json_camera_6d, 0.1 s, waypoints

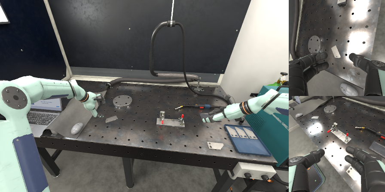R 375 123 743, -48 36 80, 80 -21 57, 62, tips 0 -49 177, 15 36 178, -15 36 178. L -290 89 891, 28 44 85, 10 87 -49, 60, tips 0 48 176, 15 -34 161, -15 -34 161. Camera 786, 0 -83 -55
{"right": {"position": [0.375, 0.123, 0.743], "rotation": [-0.373, -0.909, 0.186, 0.796, -0.210, 0.567], "gripper": 0.062, "thumb": [0.000, -0.049, 0.177], "index": [0.015, 0.036, 0.178], "middle": [-0.015, 0.036, 0.178]}, "left": {"position": [-0.290, 0.089, 0.891], "rotation": [0.954, -0.226, -0.197, 0.104, 0.867, -0.488], "gripper": 0.060, "thumb": [0.000, 0.048, 0.176], "index": [0.015, -0.034, 0.161], "middle": [-0.015, -0.034, 0.161]}}

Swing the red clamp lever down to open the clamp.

{"right": {"position": [0.358, 0.124, 0.796], "rotation": [-0.403, -0.868, 0.290, 0.802, -0.182, 0.568], "gripper": 0.028, "thumb": [0.000, -0.031, 0.177], "index": [0.015, 0.017, 0.178], "middle": [-0.015, 0.017, 0.178]}, "left": {"position": [-0.296, 0.088, 0.956], "rotation": [0.982, 0.071, -0.173, -0.149, 0.853, -0.500], "gripper": 0.033, "thumb": [0.000, 0.031, 0.159], "index": [0.015, -0.023, 0.160], "middle": [-0.015, -0.023, 0.160]}}
